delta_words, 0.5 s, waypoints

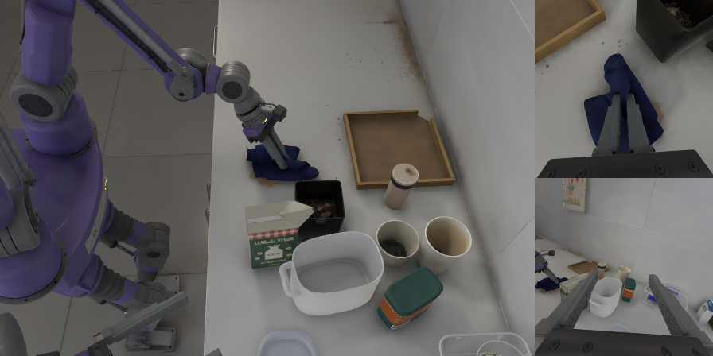R -95 577 176, 83 7 55, 55 -10 -83, 80. L 32 884 670, 46 86 -24, -46 0 -89, 8. Camera 917, -1 82 57, 100 1 0

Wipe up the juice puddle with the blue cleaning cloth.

R near 1 L left 58 down 2 near 39 tipaway 0 close 3
